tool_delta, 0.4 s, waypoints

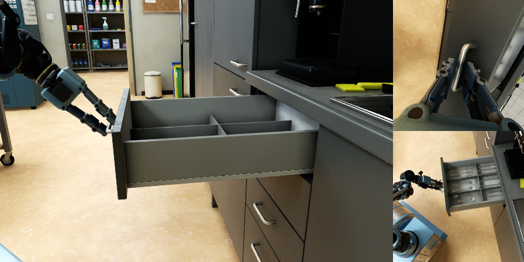R -233 239 783, 70 71 9, 70 -70 12, 24. Camera 318, 0 32 95, 100 1 0

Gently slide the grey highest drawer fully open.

R502499496501501500500
